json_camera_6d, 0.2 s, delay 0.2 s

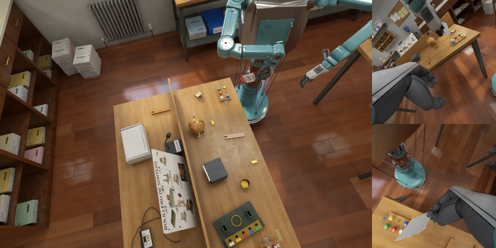R 452 -304 1310, -63 31 71, 77 32 55, 0, tips 11 45 122, 20 44 123, 4 52 124. L 745 -255 1275, 10 45 89, 90 -42 11, 39, tips 15 -20 124, 21 -74 125, 4 -74 125. Base. Camera 1311, -10 -45 -89
{"right": {"position": [0.452, -0.304, 1.310], "rotation": [0.050, -0.895, 0.443, 0.772, 0.316, 0.552], "gripper": 0.000, "thumb": [0.011, 0.045, 0.122], "index": [0.020, 0.044, 0.123], "middle": [0.004, 0.052, 0.124]}, "left": {"position": [0.745, -0.255, 1.275], "rotation": [-0.424, -0.790, 0.442, 0.900, -0.422, 0.111], "gripper": 0.039, "thumb": [0.015, -0.020, 0.124], "index": [0.021, -0.074, 0.125], "middle": [0.004, -0.074, 0.125]}, "base": [0.000, 0.000, 0.000]}

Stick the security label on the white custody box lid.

{"right": {"position": [0.452, -0.303, 1.310], "rotation": [0.050, -0.896, 0.442, 0.772, 0.315, 0.552], "gripper": 0.000, "thumb": [0.023, 0.059, 0.116], "index": [0.020, 0.037, 0.120], "middle": [0.004, 0.040, 0.117]}, "left": {"position": [0.745, -0.255, 1.275], "rotation": [-0.424, -0.791, 0.441, 0.900, -0.422, 0.110], "gripper": 0.040, "thumb": [0.015, -0.019, 0.124], "index": [0.021, -0.074, 0.125], "middle": [0.004, -0.074, 0.125]}, "base": [-0.017, -0.023, 0.033]}
